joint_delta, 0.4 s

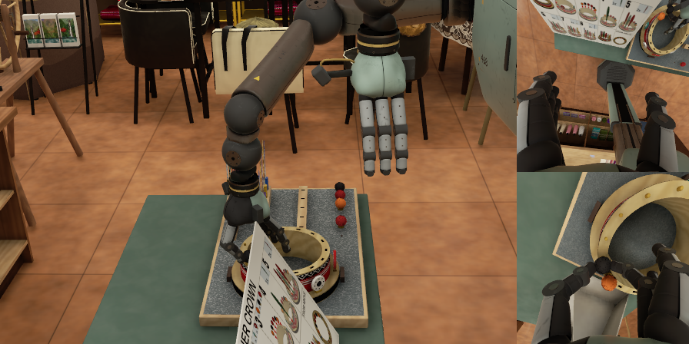R joints 86 6 -115 65 -65 7 -57, 590 -48 902, 0 0 -100, -88 -48 0, 17, tips 0 -18 143, 23 77 145, 0 17 145, -23 77 145. L joints 150 44 -121 130 -75 40 -100, 386 215 1258, 0 0 -100, 0 -100 0, 126, tips 0 76 145, 23 -74 147, 0 -74 147, -23 -74 147. Torso joints 847. Base. Camera 589 1218 1727, -2 -89 -45, -100 5 -5

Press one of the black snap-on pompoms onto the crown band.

R504507504515496497506486t500522490i500500500m500466482r500501500 L503502502503499502502500 B500500500
